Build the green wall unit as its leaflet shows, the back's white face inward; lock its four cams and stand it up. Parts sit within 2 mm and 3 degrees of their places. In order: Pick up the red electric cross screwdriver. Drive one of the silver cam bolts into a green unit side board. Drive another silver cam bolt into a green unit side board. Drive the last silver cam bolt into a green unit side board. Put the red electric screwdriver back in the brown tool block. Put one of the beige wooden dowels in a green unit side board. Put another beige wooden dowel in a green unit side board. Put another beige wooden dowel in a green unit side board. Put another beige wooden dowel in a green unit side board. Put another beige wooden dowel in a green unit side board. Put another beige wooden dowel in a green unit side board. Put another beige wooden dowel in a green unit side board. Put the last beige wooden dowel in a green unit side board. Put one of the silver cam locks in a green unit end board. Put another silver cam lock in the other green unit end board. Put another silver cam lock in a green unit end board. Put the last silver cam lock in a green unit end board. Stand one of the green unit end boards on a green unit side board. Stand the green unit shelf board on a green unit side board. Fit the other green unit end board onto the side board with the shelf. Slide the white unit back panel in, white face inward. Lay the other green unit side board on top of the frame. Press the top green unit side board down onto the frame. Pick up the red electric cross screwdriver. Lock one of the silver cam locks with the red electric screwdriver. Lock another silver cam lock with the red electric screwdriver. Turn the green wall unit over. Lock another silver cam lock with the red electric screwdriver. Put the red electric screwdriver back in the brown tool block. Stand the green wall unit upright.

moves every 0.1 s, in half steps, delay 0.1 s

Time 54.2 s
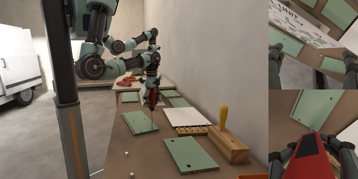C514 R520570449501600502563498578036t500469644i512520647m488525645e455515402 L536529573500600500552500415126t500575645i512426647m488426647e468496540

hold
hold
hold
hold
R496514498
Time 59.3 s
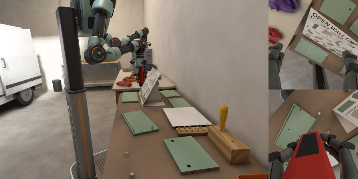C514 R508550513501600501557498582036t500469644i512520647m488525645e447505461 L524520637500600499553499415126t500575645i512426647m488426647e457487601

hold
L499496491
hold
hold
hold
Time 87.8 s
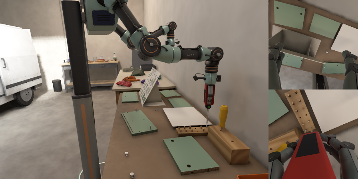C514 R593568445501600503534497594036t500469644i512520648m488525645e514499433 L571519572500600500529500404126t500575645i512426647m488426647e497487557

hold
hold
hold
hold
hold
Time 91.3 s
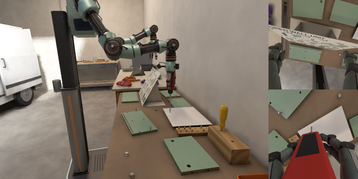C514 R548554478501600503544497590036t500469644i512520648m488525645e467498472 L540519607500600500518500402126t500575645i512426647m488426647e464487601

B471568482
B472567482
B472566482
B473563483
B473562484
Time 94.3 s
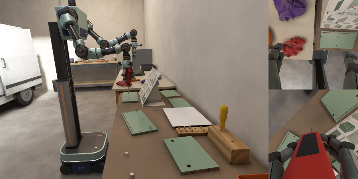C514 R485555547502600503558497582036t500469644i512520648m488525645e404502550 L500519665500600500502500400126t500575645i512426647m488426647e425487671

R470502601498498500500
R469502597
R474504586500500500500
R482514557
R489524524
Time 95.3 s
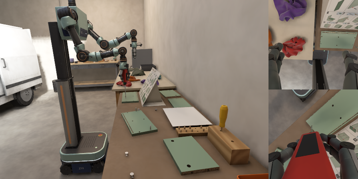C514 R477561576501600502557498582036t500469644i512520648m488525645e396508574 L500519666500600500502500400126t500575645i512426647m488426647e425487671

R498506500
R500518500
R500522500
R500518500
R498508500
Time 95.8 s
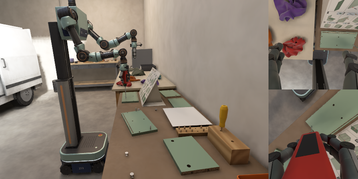C514 R477564576501600502557498582036t500469644i512520648m488525645e397508573 L500519666500600500502500400126t500575645i512426647m488426647e425487671

hold
hold
R496500501
R498504500
R498506500
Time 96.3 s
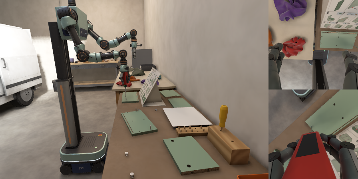C514 R477566576501600502557497582036t500469644i512520648m488525645e397508573 L500519666500600500502500400126t500575645i512426647m488426647e425487671

R498504502
hold
hold
hold
R498500500
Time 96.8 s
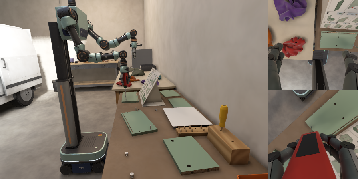C514 R477568576501600502557498582036t500469644i512520648m488525645e397508573 L500519666500600500502500400126t500575645i512426647m488426647e425487671

R498504500
hold
R496506501
hold
R496508499
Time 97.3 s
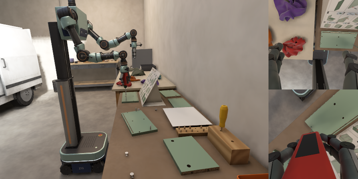C514 R478568577502600502557497582036t500469644i512520648m488525645e397508573 L500519666500600500502500400126t500575645i512426647m488426647e425487671

hold
hold
hold
hold
hold
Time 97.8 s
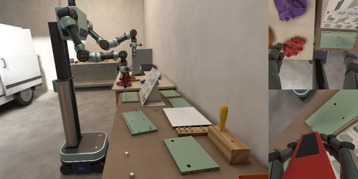C514 R478568576502600502557498582036t500469644i512520648m488525645e397508573 L500519666500600500502500400126t500575645i512426647m488426647e425487671

hold
hold
hold
hold
hold
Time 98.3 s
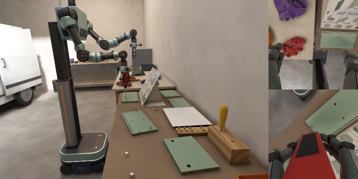C514 R478568576501600502557498582036t500469644i512520648m488525645e397508573 L500519666500600500502500400126t500575645i512426647m488426647e425487671

R496510501
R496514501
R496516501
hold
R496516501
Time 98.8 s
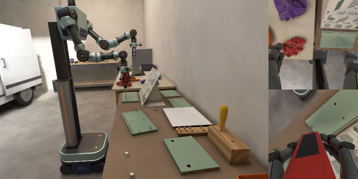C514 R478568576502600502557498582036t500469644i512520647m488525645e397508573 L500519666500600500502500400126t500575645i512426647m488426647e425487671

R496518501
hold
Ri500469486m500483494
hold
R494516499
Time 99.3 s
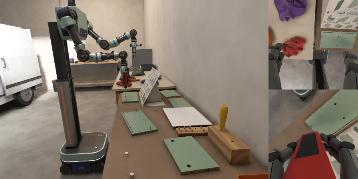C514 R478569577501600501557498582036t500469644i512520647m488525645e398507574 L500519666500600500502500400126t500575645i512426647m488426647e425487671

R494516499
R494518499
hold
hold
R496518501
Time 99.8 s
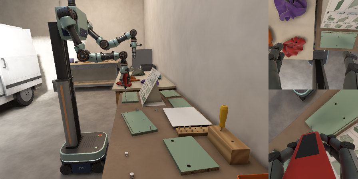C514 R478569576501600502556498583036t500469644i512520647m488524645e398507573 L500519666500600500502500400126t500575645i512426647m488426647e425487671

hold
hold
hold
hold
hold
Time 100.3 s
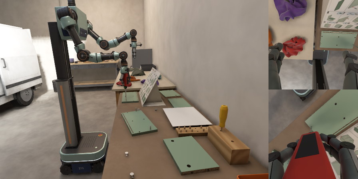C514 R478569577501600501556498583036t500469644i512520647m488524645e398507574 L500519666500600500502500400126t500575645i512426647m488426647e425487671

hold
hold
hold
hold
R494516499
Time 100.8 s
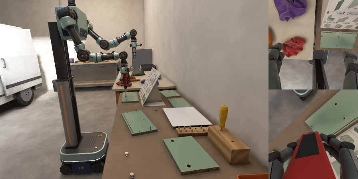C514 R478570577501600501556498583036t500469644i512520647m488524645e398507574 L500519666500600500502500400126t500575645i512426647m488426647e425487671

hold
hold
R496516501
hold
hold
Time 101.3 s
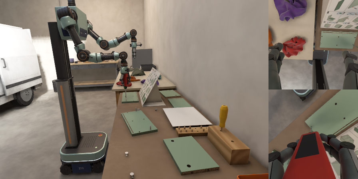C514 R478570577501600501556498583036t500469644i512520647m488524645e398507574 L500519666500600500502500400126t500575645i512426647m488426647e425487671

hold
hold
hold
hold
hold
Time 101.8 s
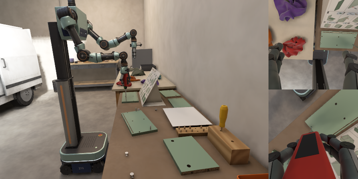C514 R478570577501600501556498583036t500469644i512520647m488524645e398507574 L500519666500600500502500400126t500575645i512426647m488426647e425487671

hold
R494516499
hold
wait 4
R496512501502502500500
R494508501502500500500
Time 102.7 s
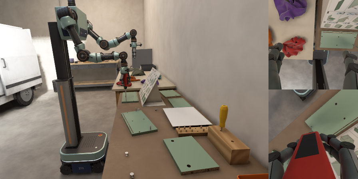C514 R478570576501600502556498583036t500469644i512520647m488525645e398507574 L500519666500600500502500400126t500575645i512426647m488426647e425487671

R494506501502494500500
R496504501502490500500
R496498501502492500500
R494486501
R496466501
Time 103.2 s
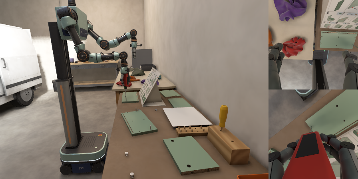C514 R478570576501600502551498586036t500469644i512520647m488524645e397508573 L500519666500600500502500400126t500575645i512426647m488426647e425487671

R497450496
R498454474
R499466450
R501482423
R504492411
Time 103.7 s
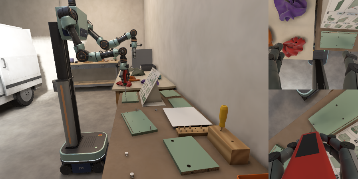C514 R477561571501600503551497586036t500469644i512520647m488524645e397508568 L500519666500600500502500400126t500575645i512426647m488426647e425487671

R503498421
R500496445
R496496472
hold
hold
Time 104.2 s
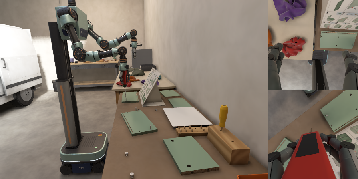C514 R478560554501600503551497586036t500469644i512520647m488524645e397505554 L500519665500600500502500400126t500575645i512426647m488426647e425487671

hold
hold
B502496501
B505490503
R500496500 B509483506
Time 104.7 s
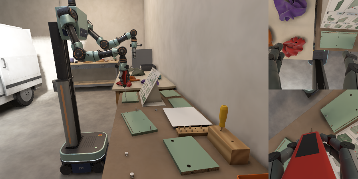C514 R478560554501600503551497586036t500469644i512520647m488524645e398506553 L500519666500600500502500400126t500575645i512426647m488426647e425487671

B513477508
B517470509
B520463511
B523458513
B526453515
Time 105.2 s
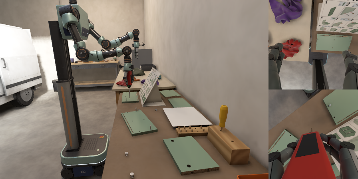C514 R488560544501600503548497588036t500469644i512520647m488524645e408505542 L507519657500600500505500400126t500575645i512426647m488426647e432487660

B529449516
B531444518
B532442519
B535439520
B535438519
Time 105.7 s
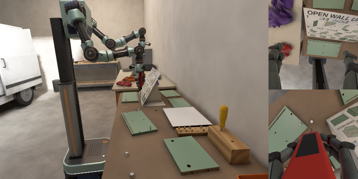C514 R510560525501600503542497590036t500469644i512520647m488524645e430505518 L522519639500600500512500401126t500575645i512426647m488426647e446487637

B536436520
B536437520
B536436520
B534438520
B533440519
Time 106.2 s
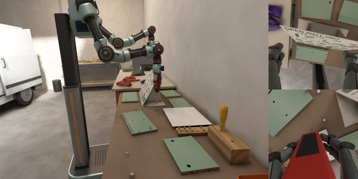C514 R538560504500600503536497593036t500469644i512520647m488524645e458505491 L541519618500600500519500402126t500575645i512426647m488426647e466487611

B532444518
B529449516
B526453515
B524456514
B520463512
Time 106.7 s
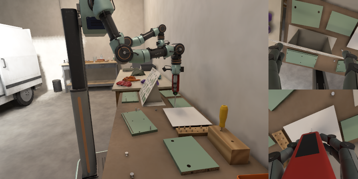C514 R563560488500600503530497595036t500469644i512520647m488524645e485506469 L559519602500600500525500403126t500575645i512426647m488426647e484487590

B518469510
B514475508
B510481506
B506489504
hold
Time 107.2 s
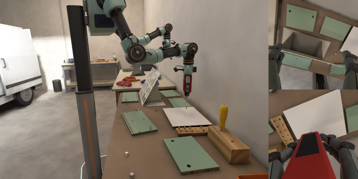C514 R577561480500600503526497596036t500469644i512520647m488524645e499506459 L569520593500600500529500404126t500575645i512426647m488426647e495487579

hold
hold
hold
hold
R503498494
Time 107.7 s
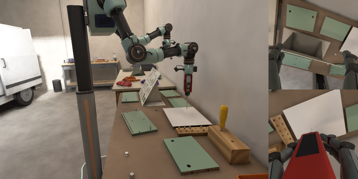C514 R577560480500600503526497597036t500469644i512520647m488524645e500506458 L569519594500600500529500404126t500575645i512426647m488426647e495487579

R510496471 L498498500
R517492444
R527490419500498500500
R535490404
R538490398
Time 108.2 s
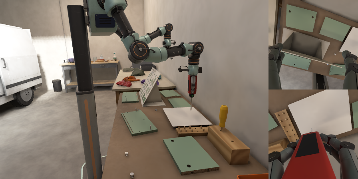C514 R582560469500600503525497597036t500469644i512520647m488524645e503503450 L570519594500600500529500404126t500575645i512426647m488426647e495487578

R538490394
R535490400
R530492409
R518504440
R508514469
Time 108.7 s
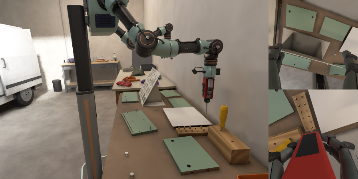C514 R592559442500600504525497597036t500469644i512520647m488524645e512493437 L570519593500600500529500404126t500575645i512426647m488426647e495487579

R499512492
hold
R498496502
hold
hold
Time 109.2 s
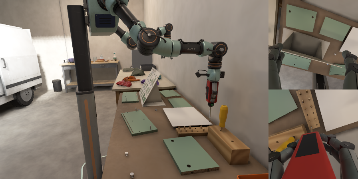C514 R593562437500600503525497597036t500469644i512520647m488524645e514492437 L569519593500600500529500404126t500575645i512426647m488426647e495487579

hold
R498504502
R498514502
R498516502
R498512500
R496504499
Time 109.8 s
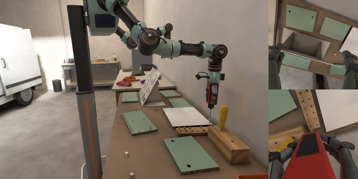C514 R593565437500600503525497597036t500469644i512520647m488524645e515492438 L570519593500600500529500404126t500575645i512426647m488426647e495487579

R496498501
hold
hold
hold
R498498502
R498502502
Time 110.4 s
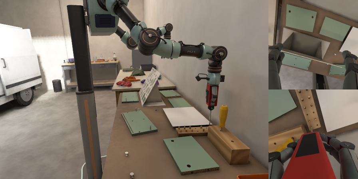C514 R593566437500600503525497597036t500469644i512520647m488524645e515492439 L570519593500600500529500404126t500575645i512426647m488426647e495487579

R496504501
R496502501
R496500501
hold
hold
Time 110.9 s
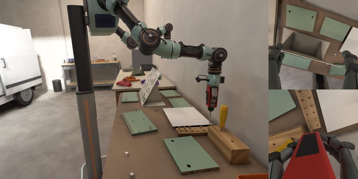C514 R593568437500600503525497597036t500469644i512520647m488524645e515492439 L570519593500600500529500404126t500575645i512426647m488426647e495487579

R498478500
R498460500
R498448500
R494448501
R496448501
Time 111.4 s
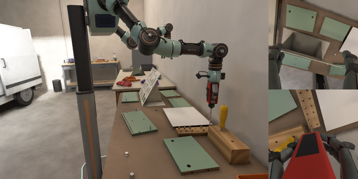C514 R594562437500600503525497597036t500469644i512520647m488524645e514492437 L570519593500600500529500404126t500575645i512426647m488426647e495487579

R496454501
R498472502
R498488502
hold
hold
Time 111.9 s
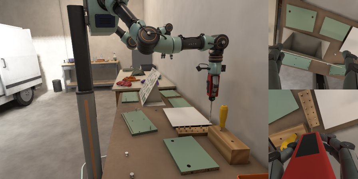C514 R593554437500600503525497597036t500469644i512520647m488524645e513490434 L569519593500600500529500404126t500575645i512426647m488426647e495487579

R496494501 L496498501
B498505499
B494512498
B490522496
B487530495
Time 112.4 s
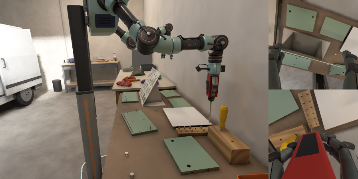C514 R592555438500600503525497597036t500469644i512520647m488524645e512490435 L569520594500600500529500404126t500575645i512426647m488426647e494487580

B484539493
B480546492
B477552490
B475556490
B474559489
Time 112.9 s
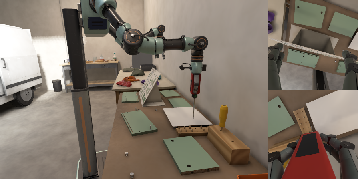C514 R574554452500600503528497596036t500469644i512520647m488524645e494491451 L555520609500600500526500403126t500575645i512426647m488426647e480487597

B473563488
B472565488
B472566488
B473563489
B473561489
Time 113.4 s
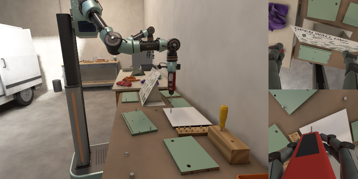C514 R548554474500600503532497595036t500469644i512520647m488524645e468490477 L536519632500600500522500402126t500575645i512426647m488426647e461487623

B475557489
B477552490
B481545492
B483539493
B487530494
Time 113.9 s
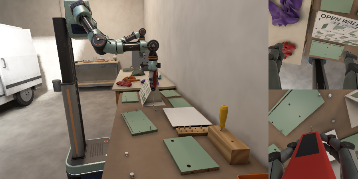C514 R526554495500600503536497593036t500469644i512520647m488524645e446490501 L519519653500600500518500402126t500575645i512426647m488426647e444487646

B490523496
B494514498
hold
B498506498
B495514497
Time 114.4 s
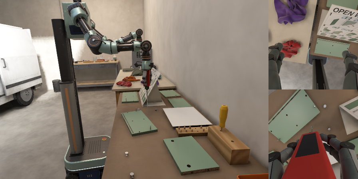C514 R518554503500600503537497593036t500469644i512520647m488524645e439490510 L513519661500600500517500401126t500575645i512426647m488426647e438487655

B492525495
B489534493
B486544491
B483551490
B481558489
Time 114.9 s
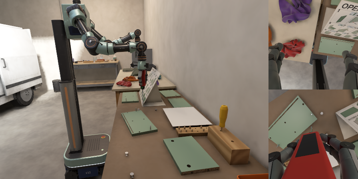C514 R509554513500600503539497592036t500469644i512520647m488524645e429491521 L508519671500600500515500401126t500575645i512426647m488426647e432487667

B480561488
B479565487
B479564487
B479566487
B479565487
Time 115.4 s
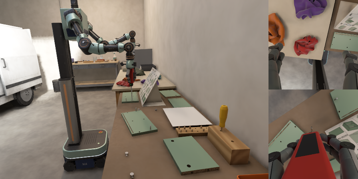C514 R489554537500600503543497590036t500469644i512520647m488524645e410490549 L495519695500600500510500401126t500575645i512426647m488426647e420487695

B480561488
B482556489
B484549490
B486543491
B489534493
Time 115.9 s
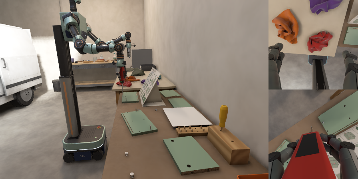C514 R471554563501600503547497588036t500469644i512520647m488524645e393490577 L484519720500600500506500400126t500575645i512426647m488426647e409487722

B492525495
B496514497
hold
hold
hold
